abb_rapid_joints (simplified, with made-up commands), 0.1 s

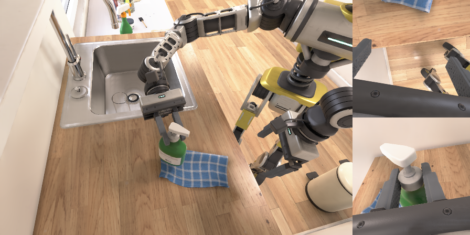R joints 53 60 -49 80 -44 44 -68, 593 -268 1073, 59 77 -24, 80 -60 0, 30. L joints 112 10 -113 87 -68 59 5, 467 -48 1023, 11 -23 -97, -91 -42 0, 110. Torso joints 442. Camera 802 -157 1471, -53 -28 -80, -53 85 5
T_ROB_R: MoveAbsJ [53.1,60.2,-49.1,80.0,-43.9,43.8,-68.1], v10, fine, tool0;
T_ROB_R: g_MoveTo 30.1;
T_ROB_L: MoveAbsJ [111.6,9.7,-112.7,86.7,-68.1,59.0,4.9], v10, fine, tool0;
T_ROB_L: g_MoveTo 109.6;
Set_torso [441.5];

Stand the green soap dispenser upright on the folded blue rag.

T_ROB_R: MoveAbsJ [54.5,56.8,-49.3,79.6,-43.4,51.0,-70.2], v300, fine, tool0;
T_ROB_R: g_MoveTo 19.9;
T_ROB_L: MoveAbsJ [111.7,9.7,-112.7,86.7,-68.1,59.0,5.0], v10, fine, tool0;
